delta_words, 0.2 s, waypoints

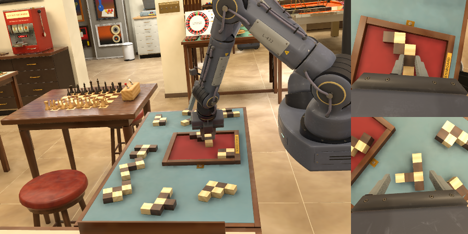R 48 491 1452, -40 87 -28, -58 0 82, 97. L 69 517 1218, 1 86 51, 100 0 -3, 27. Base. Camera 550, -3 33 94, 99 10 0

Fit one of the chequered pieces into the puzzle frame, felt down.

L right 1 up 8 near 1 tipaway 0 close 10 B500500500
